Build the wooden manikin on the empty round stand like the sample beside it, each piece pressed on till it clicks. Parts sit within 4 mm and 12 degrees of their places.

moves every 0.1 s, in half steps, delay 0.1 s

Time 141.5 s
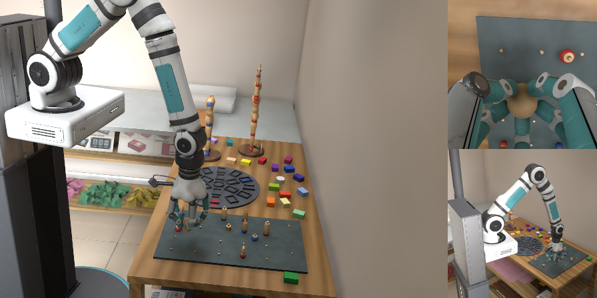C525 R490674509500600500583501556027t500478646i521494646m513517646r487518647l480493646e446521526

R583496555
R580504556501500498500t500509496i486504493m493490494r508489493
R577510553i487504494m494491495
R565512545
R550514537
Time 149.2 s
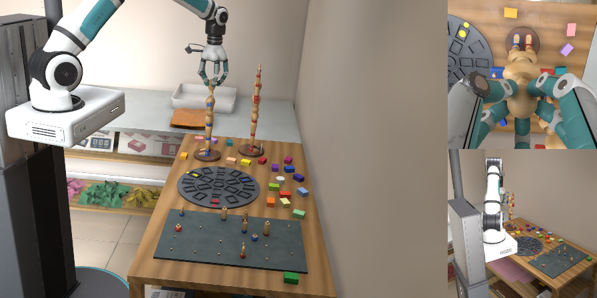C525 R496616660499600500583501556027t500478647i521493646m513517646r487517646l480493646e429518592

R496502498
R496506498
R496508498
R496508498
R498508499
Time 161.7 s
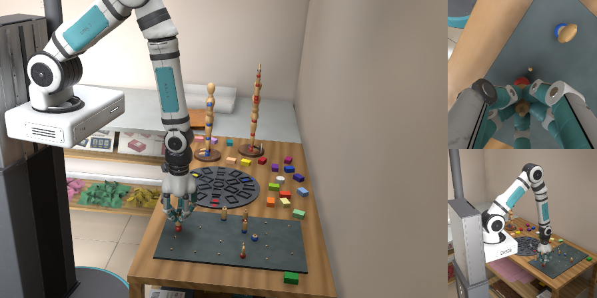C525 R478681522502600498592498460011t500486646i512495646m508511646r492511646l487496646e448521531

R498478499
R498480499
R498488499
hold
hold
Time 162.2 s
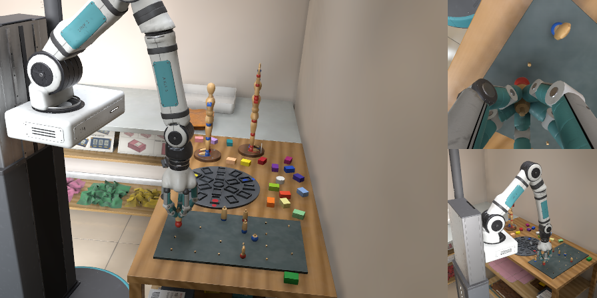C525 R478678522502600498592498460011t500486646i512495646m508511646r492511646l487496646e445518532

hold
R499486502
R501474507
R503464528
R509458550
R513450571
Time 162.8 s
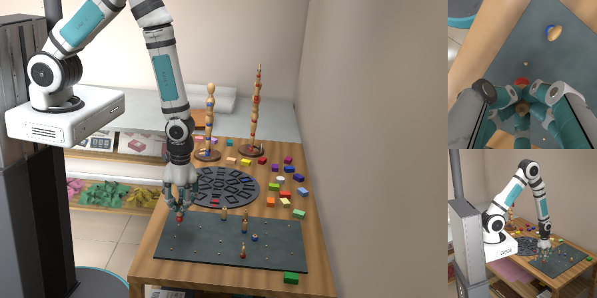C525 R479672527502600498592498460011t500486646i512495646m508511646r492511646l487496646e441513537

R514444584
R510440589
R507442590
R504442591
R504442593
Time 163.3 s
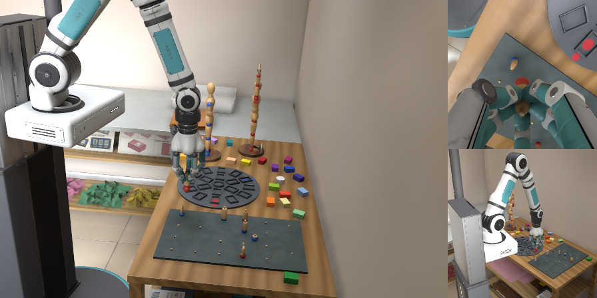C525 R482657550502600498592497461011t500486646i512495646m508511646r492511646l487496646e429505551

R502444592
R499446593
R498446595
R497446594
R495446593
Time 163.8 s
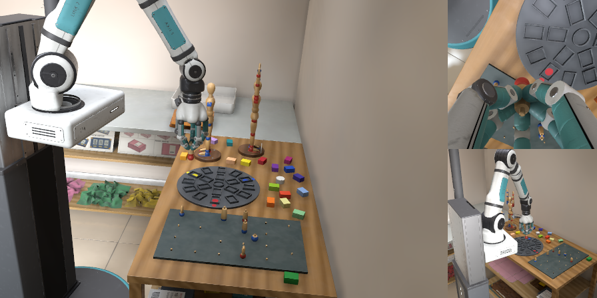C525 R483642577502600498592497460011t500486646i512495646m508511646r492511646l487496646e418500559

R495446593
R492448595
R491450596
R491452596
R491452596t500512493r510486490
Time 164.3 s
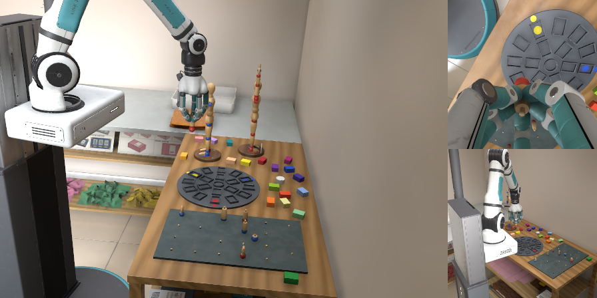C525 R481628603502600498592497460011t500486646i512495646m508511646r492511646l487496646e413499565

R491454596
R493456597
R492458599
R494458600
R496460601
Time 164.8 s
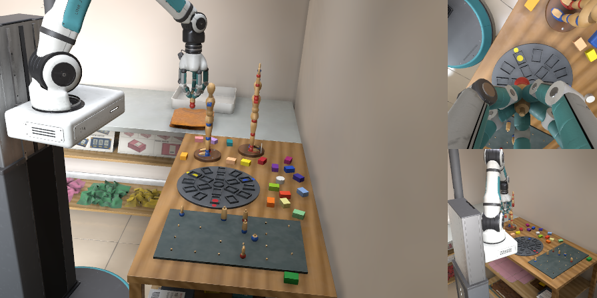C525 R479616631502600498592497460011t500486646i512496646m508511646r492511646l487496646e413502574

R500464600
R507470601
R516476600
R531486596
R545496587
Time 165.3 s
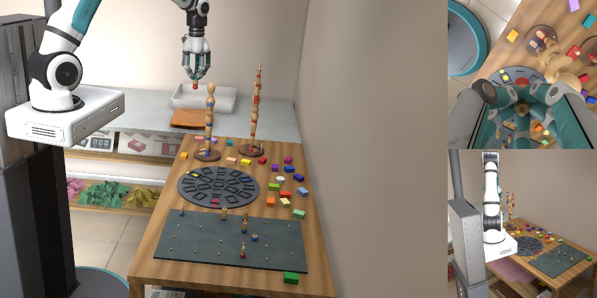C525 R483607662502600498592498460011t500486646i512496646m508511646r492511646l487496646e420511589

R556510561
R560518537
R548522516
R527526503
R510528498
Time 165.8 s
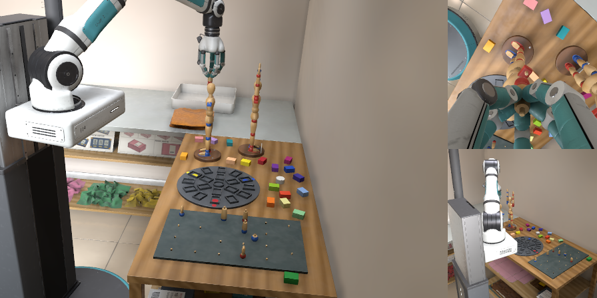C525 R496612672501600498592498460011t500486646i512496646m508511646r492511646l487496646e430524598

R502526496
R499516497
hold
hold
hold
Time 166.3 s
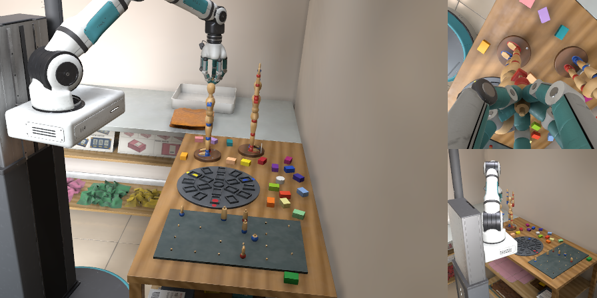C525 R497617672502600498592498460011t500486646i512496646m508511646r492511646l487496646e431525599

R496502498
R495506496502500501500
R495508496
R499508497
R498510499
R498510499
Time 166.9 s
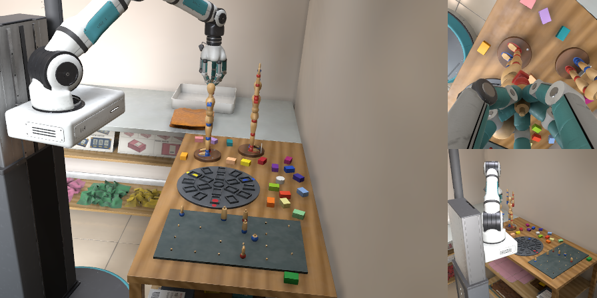C525 R497620671501600499592498460011t500486646i512496646m508511646r492511646l487496646e431525599

R496514498
R497516497
R495518496
R496522494
R497522497
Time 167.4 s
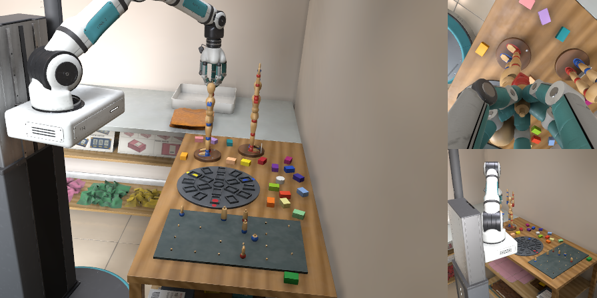C525 R496621672502600500592498460011t500487646i512496646m508511646r492511646l487496645e431525599

R498520495
R498508495
R498496495
R499492497
R499490497
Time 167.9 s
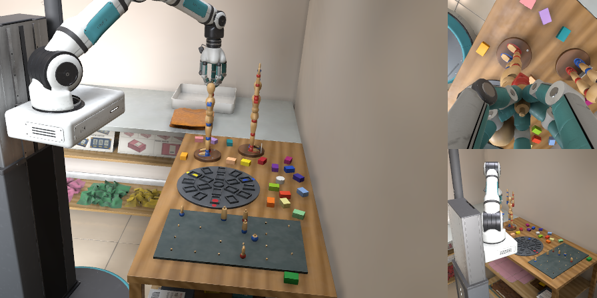C525 R496621672501600499592498460011t500487646i512496646m508511646r492511646l487496646e431526599

hold
Rr511485489
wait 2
Rt500506497i491503495m495493495r506492495l509503495
Rt500501500i499500500m500499500r500499500l501500500
Rt500499500i501500500m500501500r500501500l499500500
R496494498r500501499
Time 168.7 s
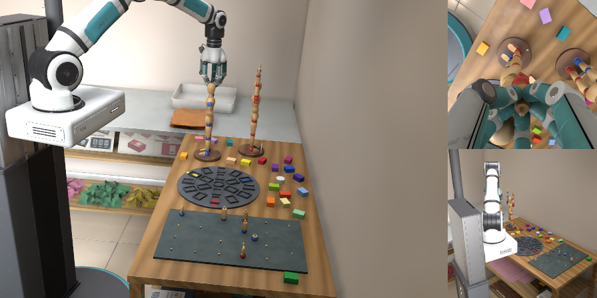C525 R497620671501600499592498460014t500485647i513495647m509512646r491512647l485495647e431525599

Rt500499499i501500499m500501499r500500499l500500499
Rm501501499r499500499l499500499
Rt500498499i502499499r499501499
Rt500499500i501500500r499501500
hold
Rt500499501i502500501m501501501
R499488497l499499501
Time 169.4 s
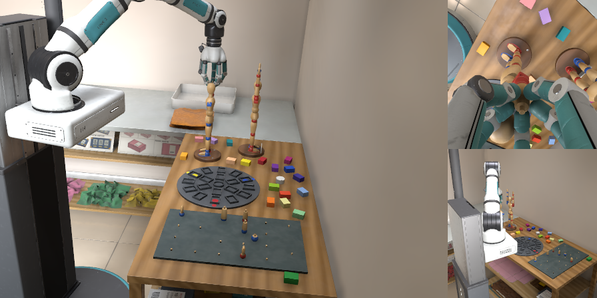C525 R496620671501600499592498460018t500483646i516495646m510514646r489514646l484495646e431525599

R499470497m501501501r500501501
R497456497t500499500r500501500
R497452497
R501456483
R508464462
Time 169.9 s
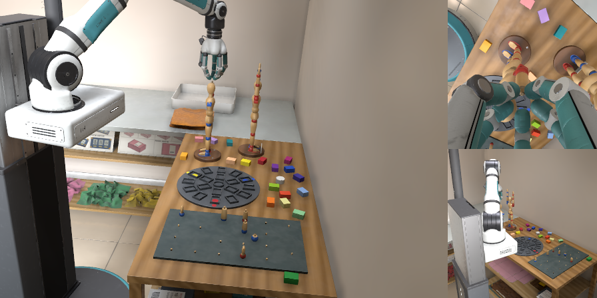C525 R497610670501600499592498460020t500482646i517495646m511514646r489515646l483494646e429522597

R512472436
R516480413
R517492399
R517504394
R515516393
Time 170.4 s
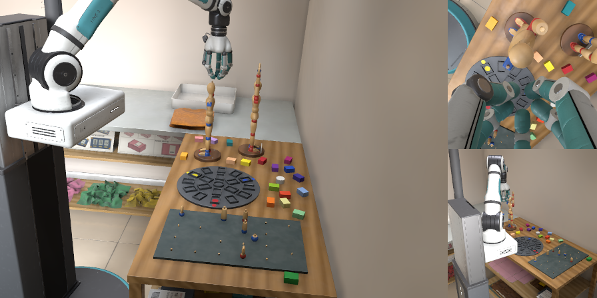C525 R501607647501600500592499460020t500482646i517495647m511514646r489515646l483494646e427512584

R514524395
R512530396499500502500
R511534398
R510540400500500500500
R509544404
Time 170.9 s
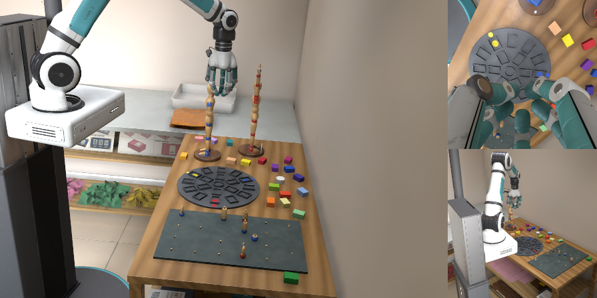C525 R506616619500600500592500461020t500482646i517495647m511514646r489515646l483494646e427507572

R508548405
R508550405
R508552405
R507554407
R506556409
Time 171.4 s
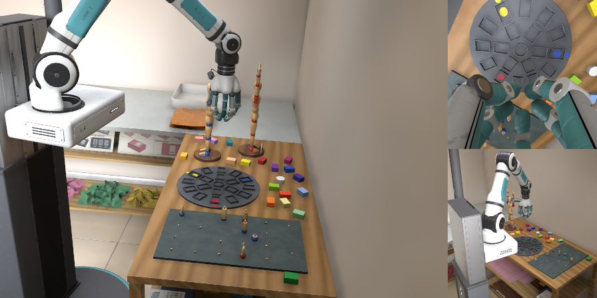C525 R508631593500600500592500461020t500482646i517495647m511514646r489515646l483494646e431508565

R506558411
R505560413
R505562413500500500500
R504564415
R506566415
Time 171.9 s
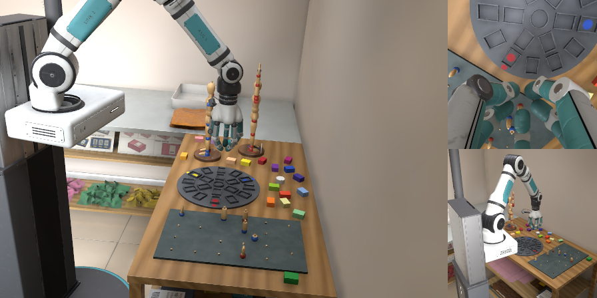C525 R511650567500600500592500461020t500482646i517495647m511514646r489515646l483494646e440512557

R505568417
R504568419
R503566421
R502566425
R502558435
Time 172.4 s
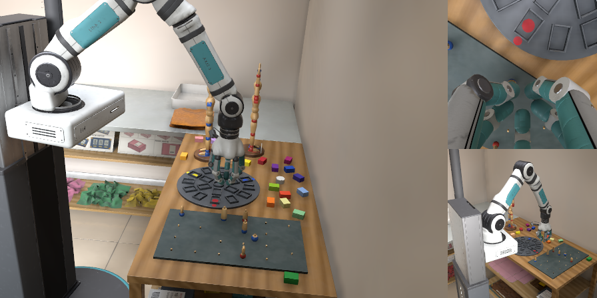C525 R512669546500600500592500461020t500482646i517495647m511514646r489515646l483494646e452523548

R502546451
R500536470
R497530486
R497520497
R498508499500500500500
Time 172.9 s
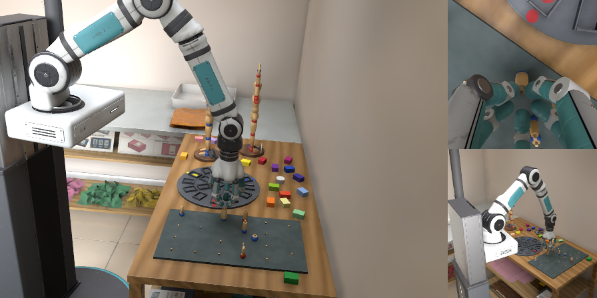C525 R513678540500600500592500461020t500482646i517495647m511514646r489515646l483494646e457529544

hold
hold
Rt500498500i503499500m501502500r499502500l498499500
Rt500497500i504499500m502503500r498503500l497499500
R498506499i503499500l497499500
R496518498
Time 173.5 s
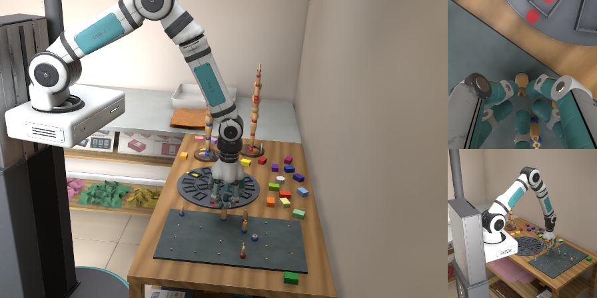C525 R513679540500600500592500461025t500479646i520494646m512517646r488517646l481494646e458530544

R496526498
R498526499
R498520499
R498514499
R498506499
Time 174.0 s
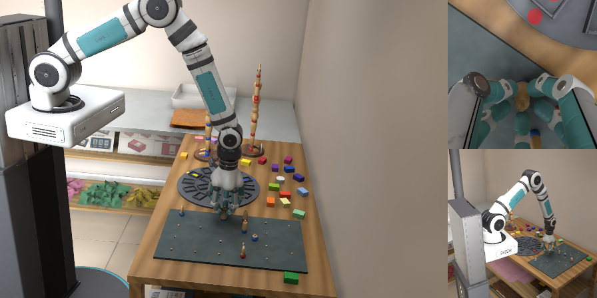C525 R513685540500600500592500461027t500479646i520494647m513517646r487518646l480493647e461534543

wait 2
Rt500501500i498500500m499499500r500499500l501501500
Rt500504500i495501500m497496500r502496500l505502500
Rt500508500i492503500m495493500r505493500l508503500
Rt500509500i495502500m497496500r506492500l505501500
Rt500504500i495502500m497496500r503496500l505502500
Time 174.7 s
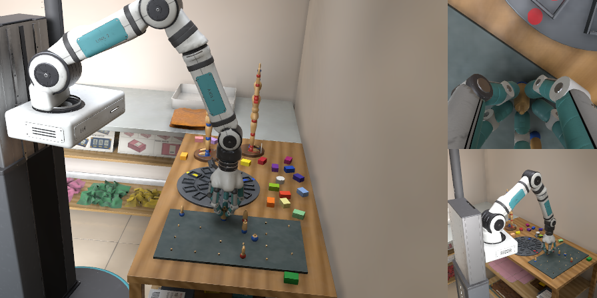C525 R513685541500600500592500461017t500484646i515495647m510513647r490514647l485495647e461535544

Rt500500499i498501499m499498499r501499499l502501499
Rt500505497i491503495m494492495r505493495l509503495
Rt500510494i485505490m491487490r509488490l515505490
R498496499t500512493i482506488m489485488r511485488l518506488
R498484499
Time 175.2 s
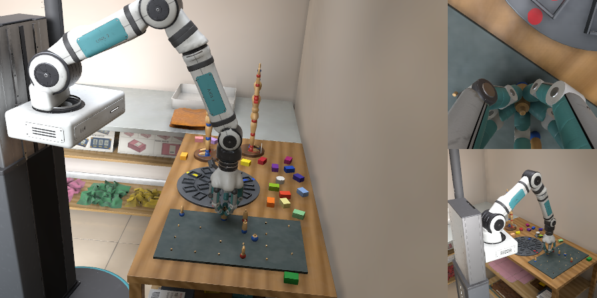C525 R513685541500600500592500461011t500487646i513496646m508511646r492511646l487496646e461535544

R499470497m490486490r510486490
R501460492500496500500i483505489
R504458486500492500500l516506490
R509460478500482500500
R516460472500472500500
